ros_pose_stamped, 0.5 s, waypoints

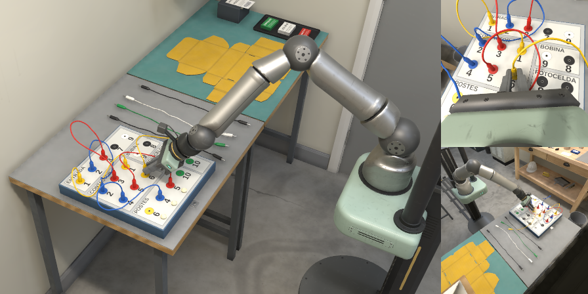R 695 322 72, 68 23 -69, 32 -95 0, 11. Camera -1 1363 1284, 30 -68 -67, -89 -45 6
pose: {position: {x: 0.6954, y: 0.3218, z: 0.0716}, orientation: {x: -0.907, y: -0.151, z: -0.388, w: 0.064}}
gripper: {position: 0.0110}

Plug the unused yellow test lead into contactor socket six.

pose: {position: {x: 0.6927, y: 0.3213, z: 0.0499}, orientation: {x: -0.912, y: -0.151, z: -0.376, w: 0.064}}
gripper: {position: 0.0000}
